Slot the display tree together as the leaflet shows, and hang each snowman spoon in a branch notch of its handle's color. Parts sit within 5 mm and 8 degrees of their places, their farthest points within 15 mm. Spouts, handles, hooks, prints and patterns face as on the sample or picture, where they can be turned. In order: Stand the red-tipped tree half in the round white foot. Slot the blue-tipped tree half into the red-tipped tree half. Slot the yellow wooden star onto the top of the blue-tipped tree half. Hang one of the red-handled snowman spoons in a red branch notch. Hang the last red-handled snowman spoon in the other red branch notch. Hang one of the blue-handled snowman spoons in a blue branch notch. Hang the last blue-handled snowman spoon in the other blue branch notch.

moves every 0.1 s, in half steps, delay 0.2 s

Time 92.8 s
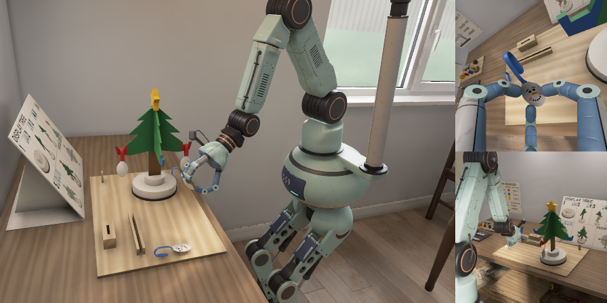C522 R483613467436556447515576563034t500476632i523512632m479512632e543494515

R450482551492526543500
R452494544501526532500
R460500531504524522500
R474502518502516512500
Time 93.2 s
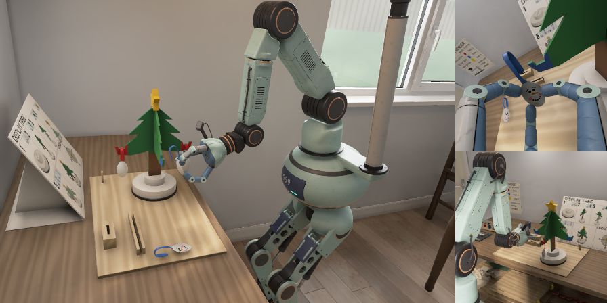C522 R475608477418532453501583555034t500476632i523512632m479512632e536500514

R487504507502508506500
hold
hold
R499500498
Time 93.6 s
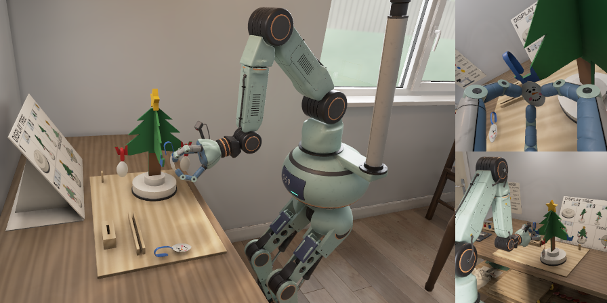C522 R470608481411526462500582557034t500476632i523512632m479512632e533505511

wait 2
R495502498499502498500
R487506494499504498500
R484512491498506501500
R481520490498506501500
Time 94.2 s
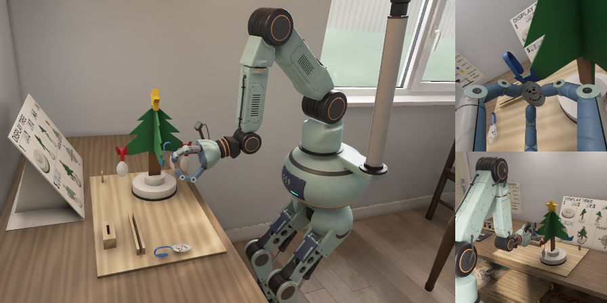C522 R470608481411526463501582557034t500476632i523512632m479512632e533505510

R487528492498504501500
R492532496497502503500
R495530498496502508500
R495526498497500510500
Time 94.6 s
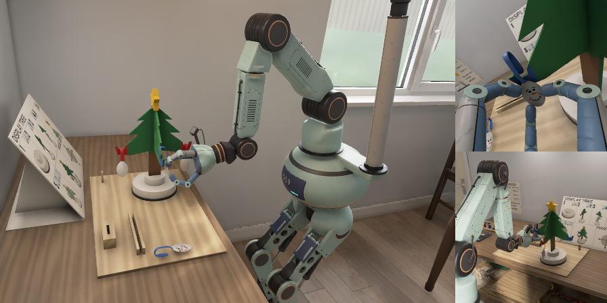C522 R466613479410526466503583556034t500476632i523512632m479512632e530510507

R493522498496500512500t500501500i491498495m507500497
R493516498495500515500
R495516498493500515500
R495514498493500515500
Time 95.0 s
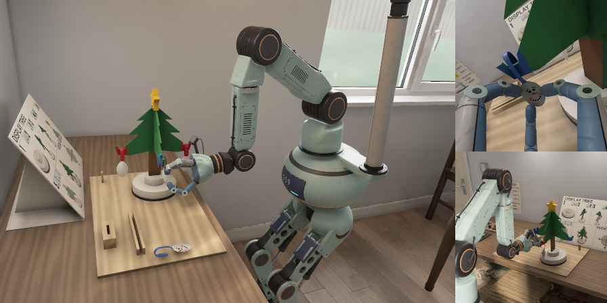C522 R465618478408518466497585553034t500476632i523512632m479512632e525519504

R495512498495500515500
R495510498496500512500
R497508499
R500504500499500503500
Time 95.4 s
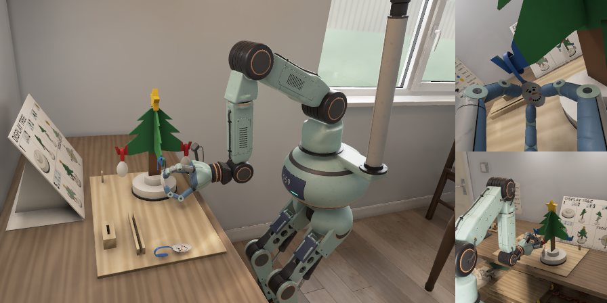C522 R463621478406506465488586549034t500476632i522512632m478512632e520529501

hold
hold
hold
Ri495499498m504500499
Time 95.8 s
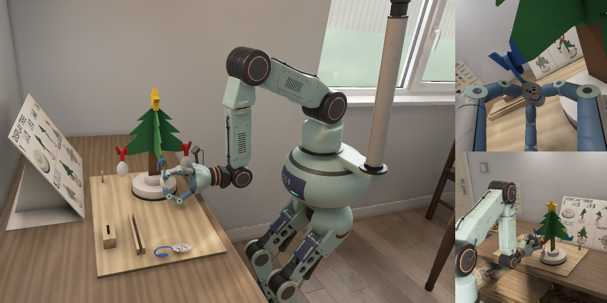C522 R463622478406503465485586548034t500476632i522512632m478512632e519533500

R501500502t500500501i499500500m501500500
Rt500498500i502501500m498501500
Rt500495500i504502500m496502500
Rt500493500i507504501m493504500
Ri505503501
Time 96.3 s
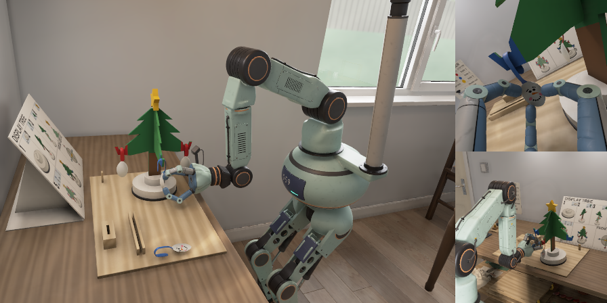C522 R463622478406503465485586548035t500475633i523513632m478512632e519533501

Rt500496501m497502501
R502500499i500501500m499501501
R504500501
R509500501502498499500
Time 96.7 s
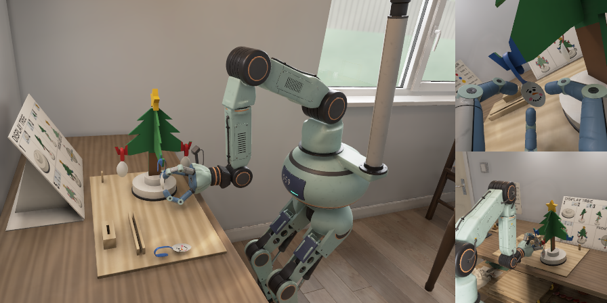C522 R463622478406503465485586548048t500468633i528516633m472516633e519533501

R521498499504496494500
R530496494509496488500
R537496478518492479500
R543498466525486468500
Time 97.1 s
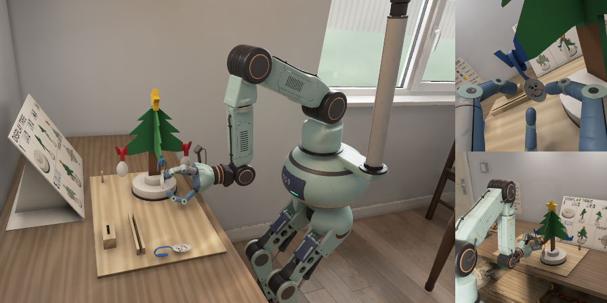C522 R468622477407509463488585551049t500468633i528516633m472516633e521529500

R547502452533478461500
R541506443540472458500
R533508437545468461500
R525512434547462464500
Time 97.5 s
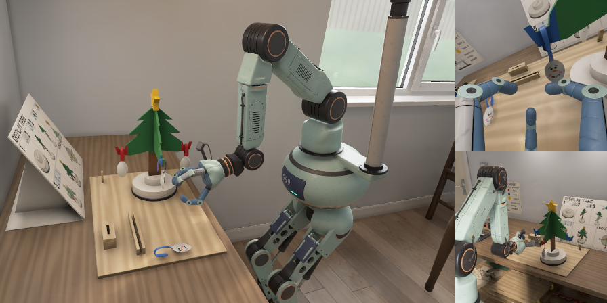C522 R476623469418537457499575566049t500467633i528516633m472516633e529515501

R518514432547458466500
R512514432548456468500
R508514433546456469500
R507516436545456471500
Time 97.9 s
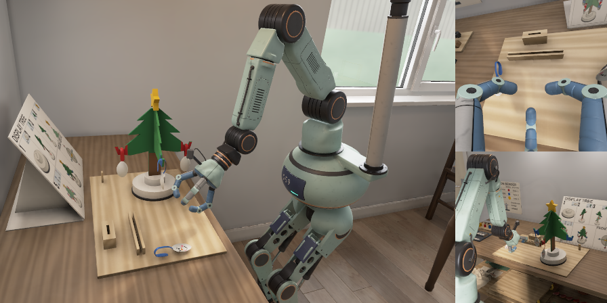C522 R482626454444570456492548587049t500467633i528516633m472516633e540502505

R507516440543458476500
R505514443541462479500
R508514444540464482500
R505514449535466485500
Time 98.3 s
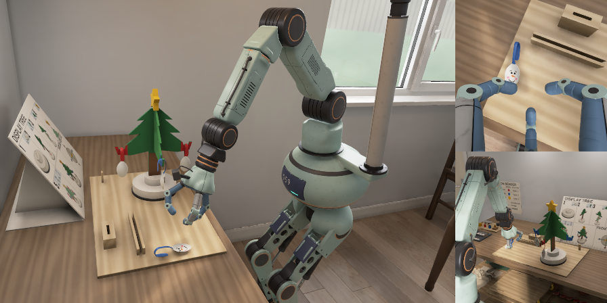C522 R483630441472591470469521593049t500467633i528516633m472516633e540504501

R505512460528474490500
R505510471523480492500
R502506482513488495500
R501504491506494498500
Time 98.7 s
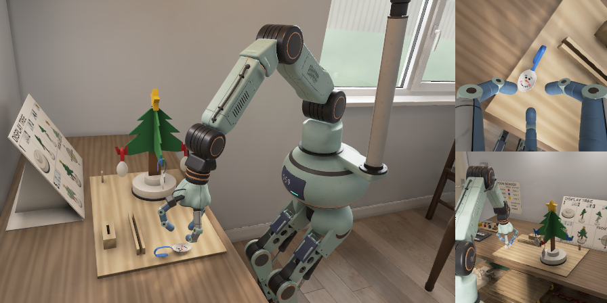C522 R485633431486598489449503586049t500467633i528516633m472516633e538515491

hold
hold
hold
R500504500
R499510498
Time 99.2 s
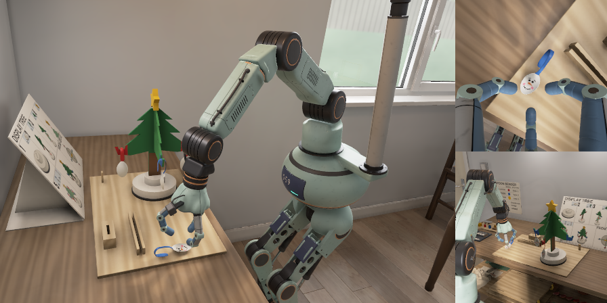C522 R485634430488599493445499584049t500467633i528516633m472516633e537519488

R497518497501498502500
R497524497501496502500
R497526497
R495524498499498503500
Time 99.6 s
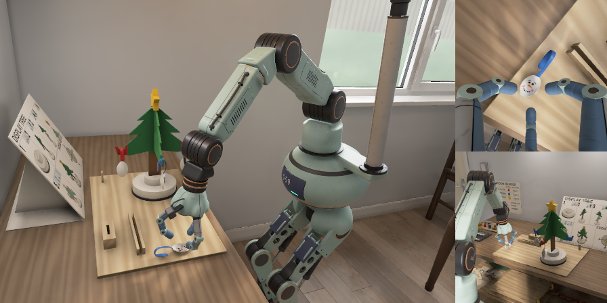C522 R485636429487599493445499583049t500467633i528516633m472516633e537520487

R496520499
R497514499
hold
R500502500
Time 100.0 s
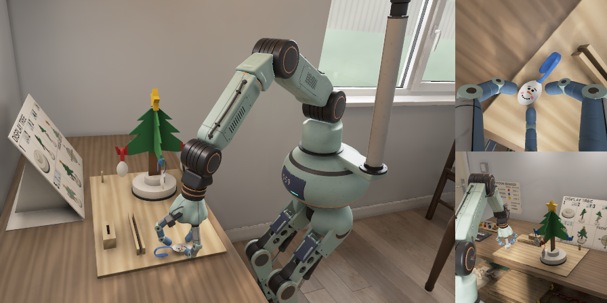C522 R484641429486599492444499583049t500467633i528516633m472516633e536524486

Rt500505499i496497499m504498499
hold
hold
Ri496498500m505497500
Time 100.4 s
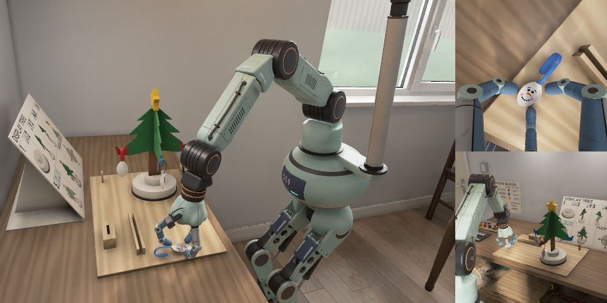C522 R484642429486599492444499583045t500470633i526515633m473515633e535524486

Rt500507500i496498500
Ri496498500m504498500
Rt500502500i496498500m502499500
Rt500500499i498498499m503498498
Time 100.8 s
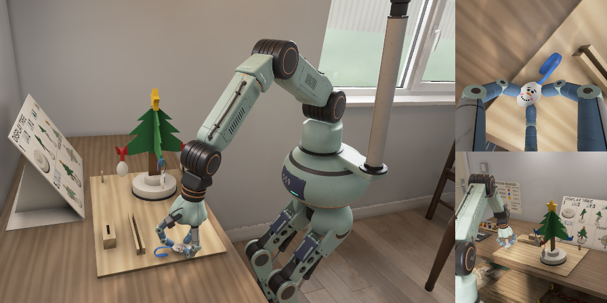C522 R484642429486599492444499583035t500474633i522513633m478513633e535524486

Rt500502497i496497497m505496496
Rt500502498
Rt500504498m506497497
Ri496497499
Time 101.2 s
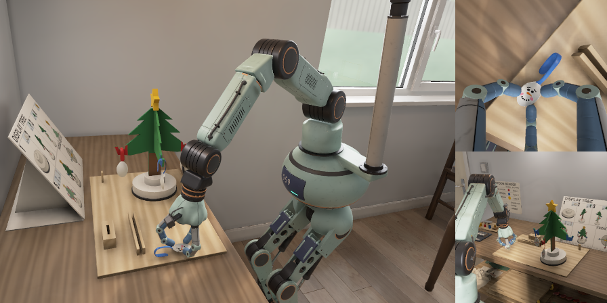C522 R484642429486599492444499583034t500474632i521512632m478512633e536524486

Rt500505498i495497498m507496497
Rm507495496
hold
hold
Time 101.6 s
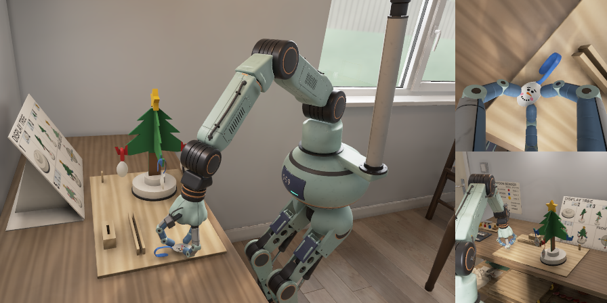C522 R484642429486599492444499583034t500474632i521512632m479513633e536524486

R500498500
R500494500
R500482500
R501470502
R498452513499500503500
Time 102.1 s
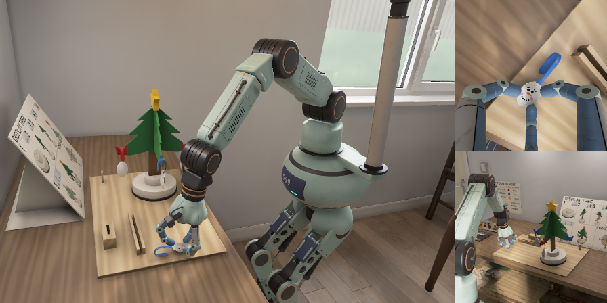C522 R484641429486599492444499583034t500474632i521512632m479513633e536524486

R495440527498500507500
R493428553494500513500
R493424577491500516500
R495422593488500521500
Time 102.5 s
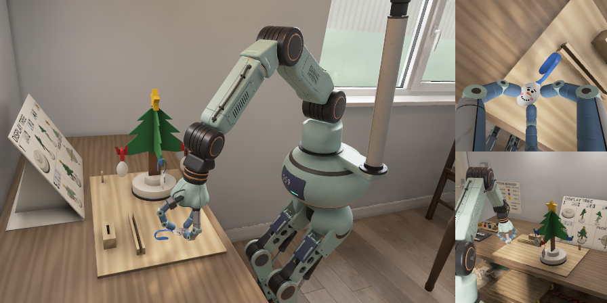C522 R483629433482598491444498583034t500474632i521512632m479513633e538516490

R495424601487500524500t500505498i495496498m506494496
R497428605486498522500
R496430608485498524500
R494430608483498525500
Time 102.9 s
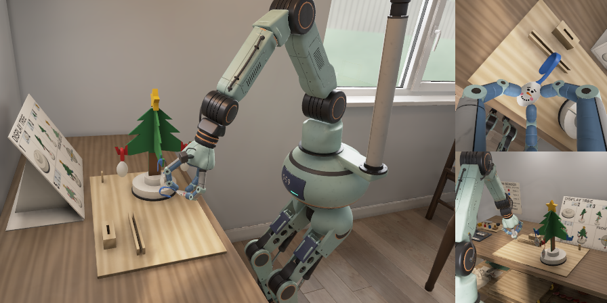C522 R482612453467592481444497583034t500474633i521512632m479512633e546496507

R493432606481498526500
R493438600481500526500
R492446592483500523500
R491450588483502523500
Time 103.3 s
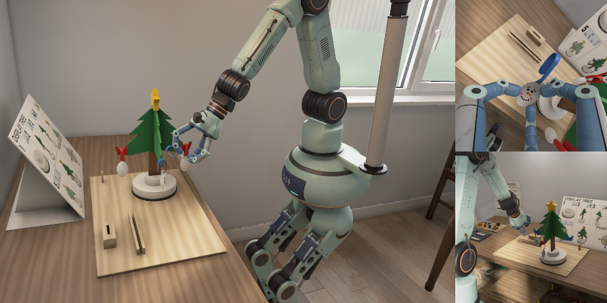C522 R480597477450581468443498582034t500474633i521512632m479512633e559482526

R491454588483502523500
R486462588483502525500
R483470589481504526500
R474482588481504524500
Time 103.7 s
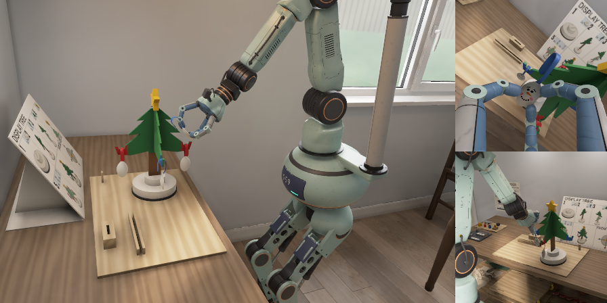C522 R478586496437565458444499583034t500474633i521512632m479512633e569477536

R467494586483504523500
R457512583482504521500
R448528580482506521500
R439546568483508519500
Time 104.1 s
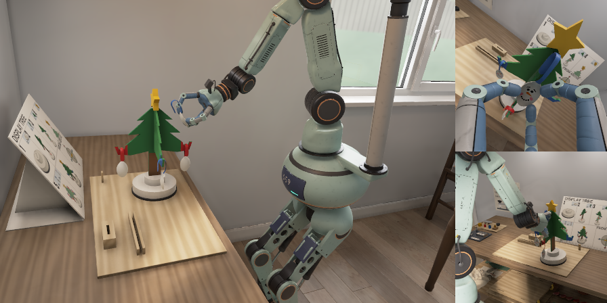C522 R472582515426547451446501584034t500474633i521512632m479512633e565478539

R436562554487510517500
R438576535493514517500
R445580517499516515500
R457570505503514509500
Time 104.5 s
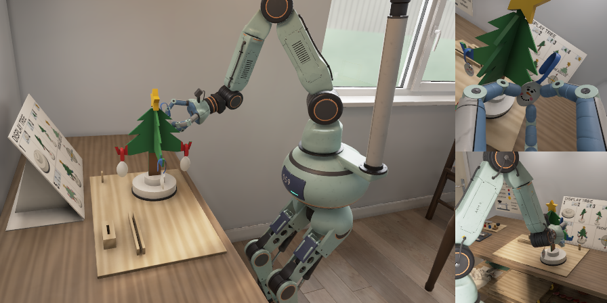C522 R458593529418530452450504587034t500474633i521512632m479512633e540490547

R471556497505512507500
R485534495504508505500
R494514496
R499504498
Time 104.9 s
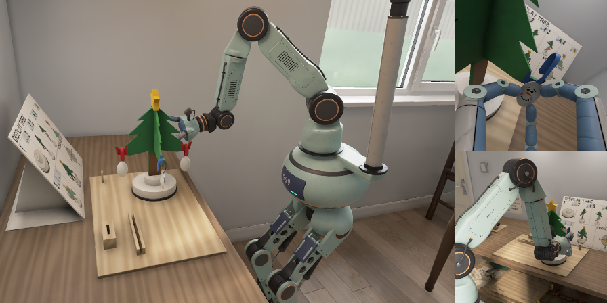C522 R450607530412525460459499591034t500474633i521512632m479512633e523505547

R500502500500502500500
Rt500506497i497496498m505494497
hold
hold
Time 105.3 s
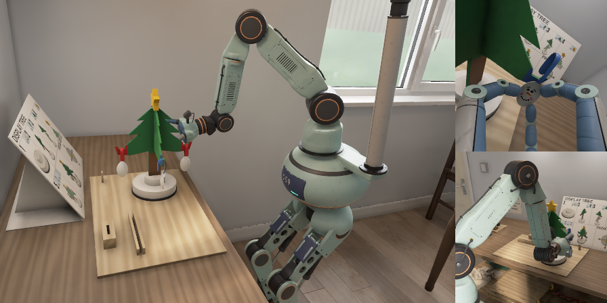C522 R449608530411525462460498592034t500474633i521512632m479512633e522507547

R495502498502500499500
R489506493
R485514493
R483522493
R488528496501500502500
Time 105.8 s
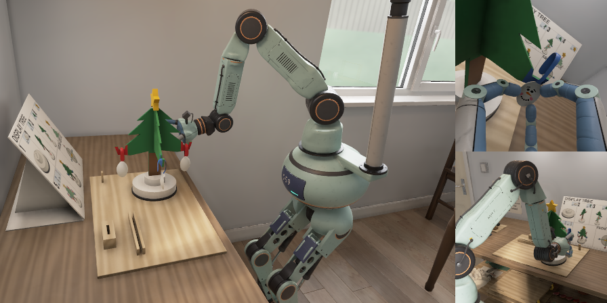C522 R448609529411525462460498592034t500474633i521512632m479512633e521508546

R494532496499500504500
R495530498496500508500
R495526498495500510500
R495520498494498513500
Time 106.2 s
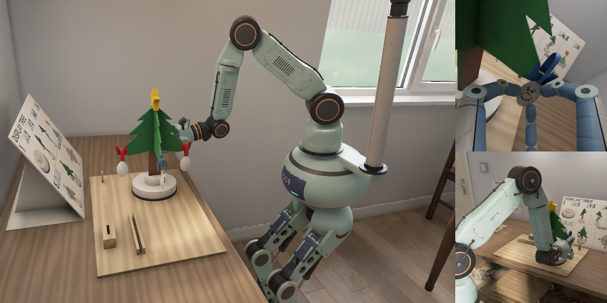C522 R445614528411524462460497592034t500474633i521512632m479512633e517514545

R495516498495498515500
R493514498495500515500
R493514498495500515500
R495512498496500514500
